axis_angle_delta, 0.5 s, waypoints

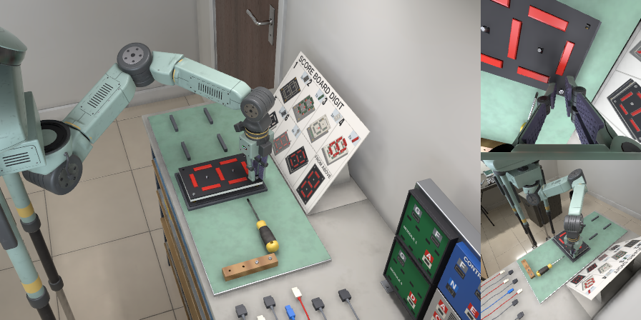R 756 -66 67, 0 0 -100, 94 33 0, 15. Base. Camera 333 -1082 1115, 26 69 -67, 94 -34 0

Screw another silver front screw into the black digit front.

position: 0.0 0.0 0.0; rotation: -0.13 0.03 -0.99 0.2; gripper: 0.0
base: 0.0 0.0 0.0
